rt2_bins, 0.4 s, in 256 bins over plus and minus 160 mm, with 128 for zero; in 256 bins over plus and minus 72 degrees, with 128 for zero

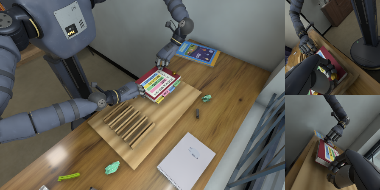R 444 -28 46, 20 46 -87, 34 80 50, 8, tips 15 35 124, 21 58 125, 4 58 125, -12 59 122, -28 61 109. L 473 192 69, 0 0 -100, 44 90 0, 12, tips 14 -34 124, 24 -62 124, 5 -60 124, -10 -40 63, -21 -39 56. Camera 714 -415 630, -33 53 -78, 87 50 -3

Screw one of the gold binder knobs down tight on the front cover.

0 128 128 128 128 128 128 233 128 128 128 128 128 128 128 128 128 128 128 128 128 128 128 127 128 128 128 128 86 254 128 127 128 128 130 127 128 129 128 128 128 126 128 127 126
